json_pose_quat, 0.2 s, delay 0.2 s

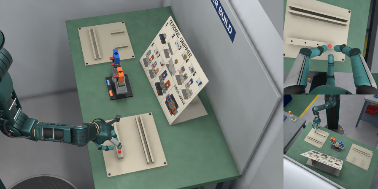R 375 -220 92, 39 -29 -88, -70 -71 -8, 22, tips 0 -20 152, 17 10 152, -17 10 152. Base. Camera -92 -925 1548, 39 46 -80, 78 -63 2
{"arm": {"position": [0.375, -0.220, 0.092], "rotation": [0.059, 0.893, -0.374, 0.243], "gripper": 0.022, "thumb": [0.000, -0.020, 0.152], "index": [0.017, 0.010, 0.152], "middle": [-0.017, 0.010, 0.152]}, "base": [0.000, 0.000, 0.000]}

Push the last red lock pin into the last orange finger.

{"arm": {"position": [0.387, -0.230, 0.067], "rotation": [0.013, 0.921, -0.386, 0.055], "gripper": 0.023}}
